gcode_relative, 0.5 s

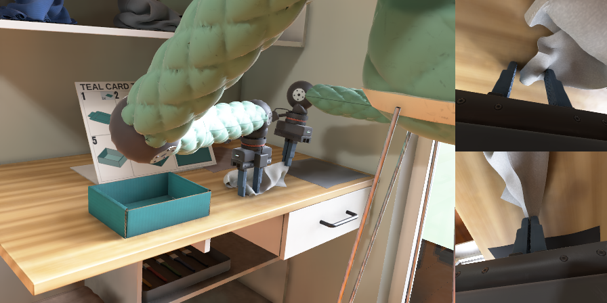R 625 -468 859, 3 16 -99, 99 -16 0, 2. L 614 -271 814, 0 0 -100, -12 -99 0, 45. Base. Camera -83 670 1221, 62 -74 -25, -75 -65 7

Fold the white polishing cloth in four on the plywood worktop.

T1 G91 G1 X0.0 Y0.0 Z0.0 A0.0 B0.0 C0.0 S0.0
T2 G91 G1 X-0.5 Y-0.1 Z-0.7 A0.3 B0.0 C-0.1 S34.5
